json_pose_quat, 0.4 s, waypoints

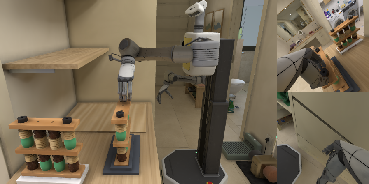R 223 -246 792, -38 0 -93, 93 2 -38, 104, tips 9 -10 133, 25 112 135, 7 113 135, -11 113 131. L 527 575 1120, 1 0 -100, -1 -100 0, 32, tips 15 -27 134, 25 -75 136, 7 -75 135, -12 -76 131. Base. Camera 446 1361 1400, 2 -95 -31, -100 -2 -1
{"right": {"position": [0.223, -0.246, 0.792], "rotation": [0.135, -0.688, -0.700, 0.136], "gripper": 0.104, "thumb": [0.009, -0.010, 0.133], "index": [0.025, 0.112, 0.135], "middle": [0.007, 0.113, 0.135], "ring": [-0.011, 0.113, 0.131]}, "left": {"position": [0.527, 0.575, 1.120], "rotation": [0.000, -1.000, 0.006, -0.004], "gripper": 0.032, "thumb": [0.015, -0.027, 0.134], "index": [0.025, -0.075, 0.136], "middle": [0.007, -0.075, 0.135], "ring": [-0.012, -0.076, 0.131]}, "base": [0.000, 0.000, 0.000]}

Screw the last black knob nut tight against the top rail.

{"right": {"rotation": [0.133, -0.689, -0.699, 0.134]}, "left": {"position": [0.526, 0.576, 1.119], "rotation": [-0.001, -1.000, 0.018, -0.001], "gripper": 0.028, "thumb": [0.015, -0.030, 0.134], "index": [0.025, -0.072, 0.136], "middle": [0.007, -0.073, 0.135], "ring": [-0.011, -0.073, 0.131]}}
